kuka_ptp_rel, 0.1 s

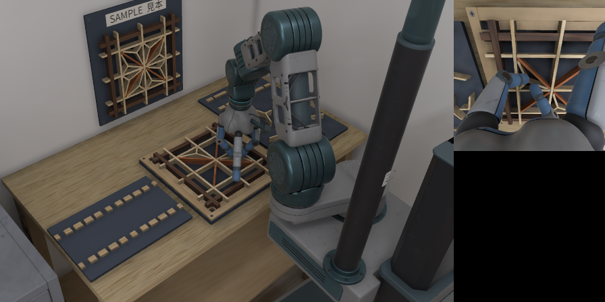R joints -72 88 17 124 0 39 -67, 417 73 849, 0 0 -100, 63 78 0, 8, tips 0 -14 158, 129 0 133, 0 13 157, -126 0 136. Torso joints 561. Base. Camera -408 785 1759, 59 -49 -64, -60 -80 5

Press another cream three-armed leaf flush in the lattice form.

GRIP(9.2)
